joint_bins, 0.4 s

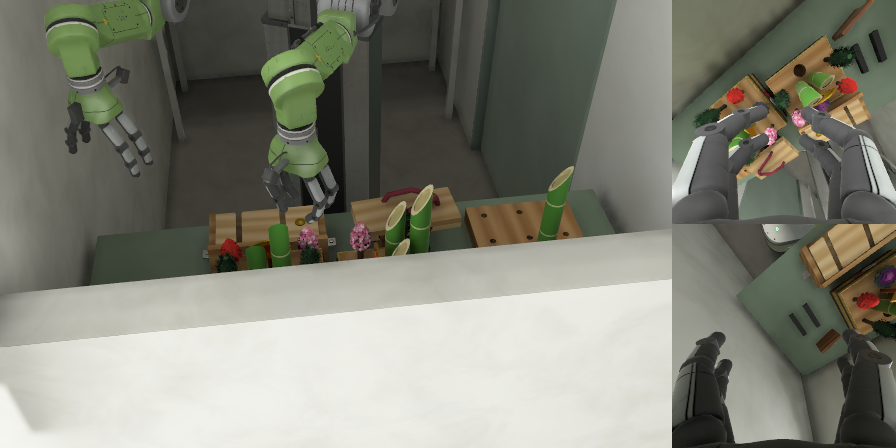R joints -5 6 75 32 118 150 41, 564 -154 304, 0 0 -100, 14 99 0, 126, tips 18 -74 147, 18 74 147, -18 74 147, -18 -74 147. L joints 4 6 87 12 49 -132 123, 571 233 298, 1 0 -100, -19 -98 0, 36, tips 19 26 147, 18 -26 146, -18 -26 147, -18 26 147. Torso joints 800. Base. Camera 1433 644 1188, -66 -27 -70, -35 94 -3

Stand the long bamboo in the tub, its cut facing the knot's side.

128 128 128 128 128 128 128 255 128 128 128 128 128 128 128 128 128 128 128 128 165 92 159 152 154 93 162 74 128 128 128 128 128 128 128 128 128 128 128 128 128 128 128 128
